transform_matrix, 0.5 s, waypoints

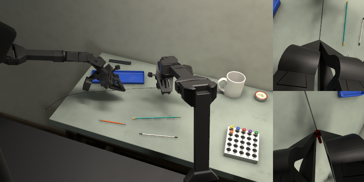R 517 -203 64, 33 19 -93, 82 43 37, 9. L 441 -59 63, 14 -66 -74, -90 -39 18, 0. Camera -542 -468 984, 71 25 -66, 35 -94 2
right matrix: -0.469 0.821 0.325 0.517 0.883 0.431 0.186 -0.203 0.013 0.375 -0.927 0.064; gripper: 0.009
left matrix: 0.409 -0.902 0.139 0.441 -0.641 -0.392 -0.660 -0.059 0.650 0.181 -0.738 0.063; gripper: 0.000

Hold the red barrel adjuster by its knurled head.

right matrix: -0.468 0.822 0.325 0.516 0.883 0.429 0.188 -0.201 0.015 0.375 -0.927 0.064; gripper: 0.007
left matrix: 0.406 -0.902 0.146 0.445 -0.635 -0.393 -0.665 -0.068 0.657 0.178 -0.732 0.061
